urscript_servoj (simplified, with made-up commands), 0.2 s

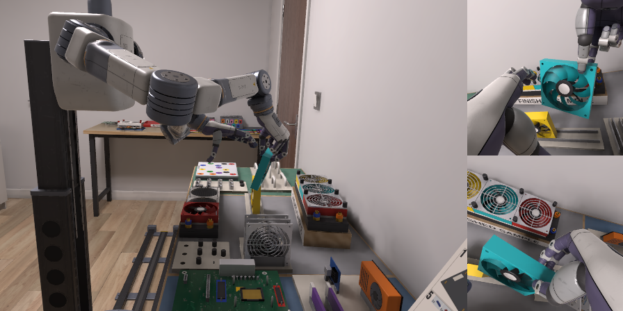R joints 65 39 -70 99 56 -80 78, 576 -127 1067, -23 30 -92, 91 -26 -31, 19, tips 16 30 124, 23 64 125, 6 63 124, -10 42 56, -22 42 51. L joints 30 10 -69 115 -21 -96 92, 475 -55 1043, 36 -27 -89, -90 -36 -26, 96, tips 15 36 107, 21 -129 108, 4 -130 109, -13 -130 105, -31 -124 85. Torso joints 861. Base. Camera 419 -1158 1299, 5 97 -22, 100 -4 3
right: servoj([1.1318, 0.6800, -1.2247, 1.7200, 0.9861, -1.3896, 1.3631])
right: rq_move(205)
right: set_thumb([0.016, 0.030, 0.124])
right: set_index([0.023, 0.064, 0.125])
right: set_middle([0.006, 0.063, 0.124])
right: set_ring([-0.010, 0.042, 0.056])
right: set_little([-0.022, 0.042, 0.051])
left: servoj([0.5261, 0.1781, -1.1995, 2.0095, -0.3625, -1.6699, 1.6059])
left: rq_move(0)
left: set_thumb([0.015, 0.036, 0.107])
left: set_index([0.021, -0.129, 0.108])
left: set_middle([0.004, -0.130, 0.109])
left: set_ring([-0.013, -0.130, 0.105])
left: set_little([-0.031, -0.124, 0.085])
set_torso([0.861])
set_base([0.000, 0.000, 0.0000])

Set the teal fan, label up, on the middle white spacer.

right: servoj([1.1323, 0.6749, -1.1706, 1.6435, 1.1098, -1.4076, 1.3857])
right: rq_move(243)
right: set_thumb([0.019, 0.062, 0.110])
right: set_index([0.022, 0.046, 0.119])
right: set_middle([0.005, 0.048, 0.117])
left: servoj([0.5493, 0.1531, -1.1458, 2.0036, -0.4187, -1.6707, 1.6758])
left: set_thumb([0.015, 0.036, 0.106])
left: set_index([0.021, -0.129, 0.107])
left: set_little([-0.030, -0.124, 0.085])
set_base([0.000, 0.000, -0.0001])
